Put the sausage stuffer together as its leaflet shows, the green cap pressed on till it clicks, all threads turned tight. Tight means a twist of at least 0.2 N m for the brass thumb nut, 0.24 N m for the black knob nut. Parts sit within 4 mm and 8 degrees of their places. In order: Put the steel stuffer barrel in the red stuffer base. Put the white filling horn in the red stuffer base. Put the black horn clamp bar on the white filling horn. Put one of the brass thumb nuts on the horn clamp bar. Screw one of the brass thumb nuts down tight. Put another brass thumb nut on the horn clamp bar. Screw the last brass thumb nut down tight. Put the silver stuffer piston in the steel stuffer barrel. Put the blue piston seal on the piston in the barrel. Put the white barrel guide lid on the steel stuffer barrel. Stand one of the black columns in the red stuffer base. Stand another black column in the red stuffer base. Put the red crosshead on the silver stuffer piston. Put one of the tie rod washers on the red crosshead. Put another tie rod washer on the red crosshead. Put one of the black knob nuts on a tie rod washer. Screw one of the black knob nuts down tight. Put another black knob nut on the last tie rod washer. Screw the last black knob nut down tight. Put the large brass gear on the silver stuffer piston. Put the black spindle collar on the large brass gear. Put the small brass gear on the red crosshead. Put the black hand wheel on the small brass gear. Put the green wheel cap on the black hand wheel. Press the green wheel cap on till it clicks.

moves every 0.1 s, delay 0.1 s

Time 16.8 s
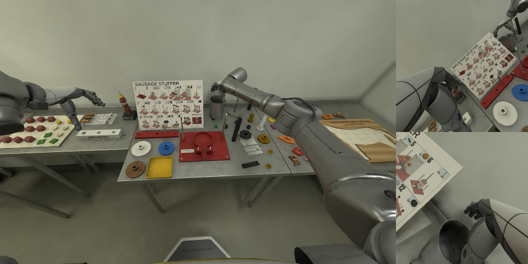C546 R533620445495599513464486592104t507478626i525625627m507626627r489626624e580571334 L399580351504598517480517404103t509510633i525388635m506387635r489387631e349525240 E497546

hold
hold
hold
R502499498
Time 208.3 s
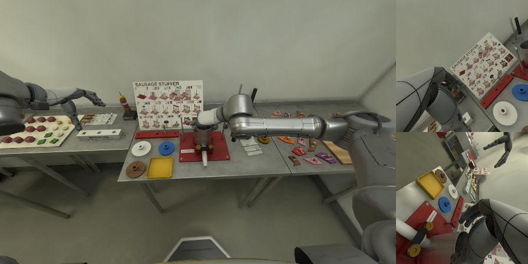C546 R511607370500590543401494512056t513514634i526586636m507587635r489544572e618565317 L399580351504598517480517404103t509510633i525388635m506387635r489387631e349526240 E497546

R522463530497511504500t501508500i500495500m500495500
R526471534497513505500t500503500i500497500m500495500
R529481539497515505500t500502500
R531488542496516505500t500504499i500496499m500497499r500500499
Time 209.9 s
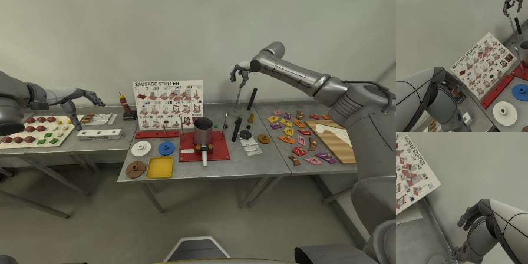C546 R560588439497598519452481586044t514521634i526581635m506581635r489543571e607552326 L399580351504598517480517404103t509510633i525388635m506387635r489387631e349525240 E497546

R528497538498515504500
R524503532498513503500
R515509519499508501500
R506514506501504499500
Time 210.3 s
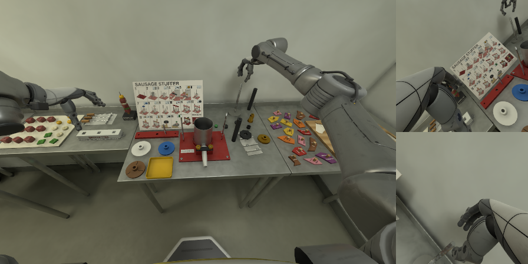C546 R570590453493599516469483594044t514521634i526581635m506581635r489543571e590550334 L399580351504598517480517404103t509510633i525388635m506387635r489387631e349525240 E497546

R502512499
R501506498
R501501498
R500500498500500500500
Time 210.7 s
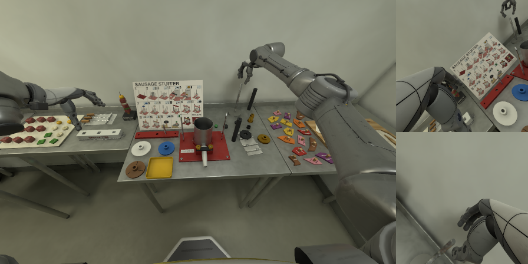C546 R570593453495598517470482594044t514521634i526581635m506581635r489543571e590552334 L399580351504598517480517404103t509510633i525388635m506387635r489387631e349525240 E497546

hold
hold
hold
hold
R501499496
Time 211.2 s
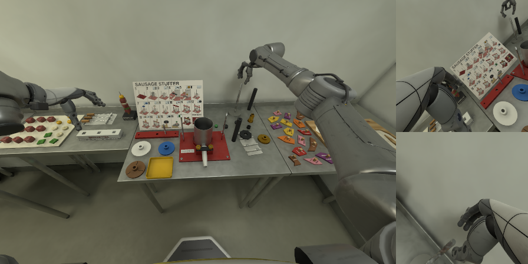C546 R570593453495598517470483594044t514521634i526581635m506581635r489543571e590552334 L399580351504598517480517404103t509510633i525388635m506387635r489387631e349525240 E497546

R501499495
hold
hold
R501501497
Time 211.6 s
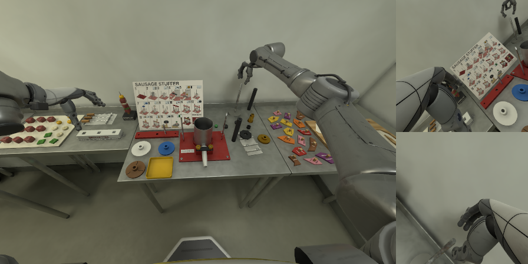C546 R570593453495598517470482594044t514521634i526581635m506581635r489543571e591553333 L399580351504598517480517404103t509510633i525388635m506387635r489387631e349525240 E497546

R500508497t501504500i500496500m500497500
R500516497t501505500i500495500m500496500
R500522497i500495500m500496500
R501524497t501504500i500495500m500496500
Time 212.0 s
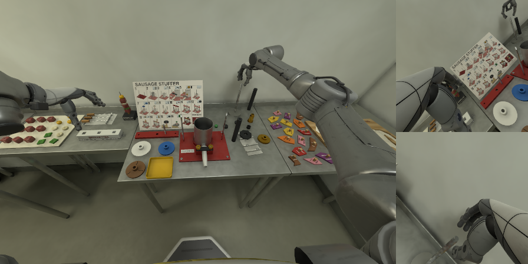C546 R570598453495598517470483594037t514524634i526577635m506578635r489543571e591556333 L399580351504598517480517404103t509510633i525388635m506387635r489387631e349525240 E497546

R501521497t501504500i500495500m500496500
R500513498i500495500m500496500
R500506497t501504500i500495500m500496500
R501502497t501504500i500495500m500496500
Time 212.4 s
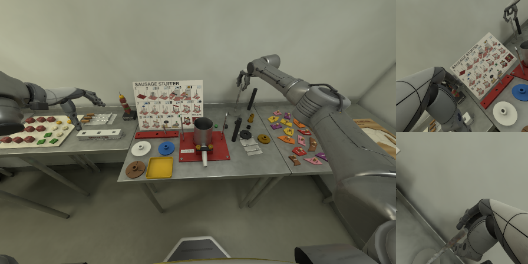C546 R570606452495598517470483594026t515529634i526570635m506573635r489543571e591560333 L399580351504598517480517404103t509510633i525388635m506387635r489387631e349525240 E497546

Ri500495500m500496500
Rt501504500i500495500m500496500
Ri500495500m500496500
Rt501504500i500495500m500496500
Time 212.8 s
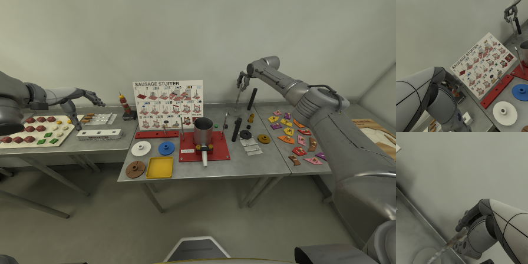C546 R570606453495598517470483594017t516533634i526565636m506568635r489543571e591560333 L399580351504598517480517404103t509510633i525388635m506387635r489387631e349525240 E497546

Rt501504500i500494500m500496500
Rt501504500i500499499m500496500
Rt501504500i499500499m500496500
Rt501504500m500496500
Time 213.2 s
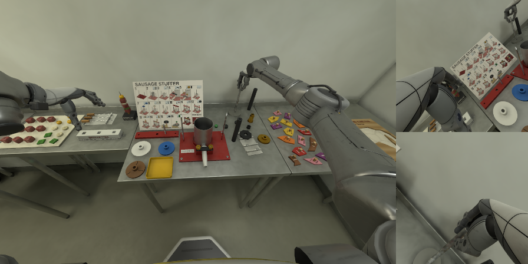C546 R570606453495598517470483594009t516537634i526562636m506563635r489543571e591560333 L399580351504598517480517404103t509510633i525388635m506387635r489387631e349525240 E497546

Rt500499500m500496500
Rt500503499i500497499m500499499
Rt501511496i499494498m500496497r500500498
Rt501515495i499493497m500496497r500500497
R500497497t501513496r500500497
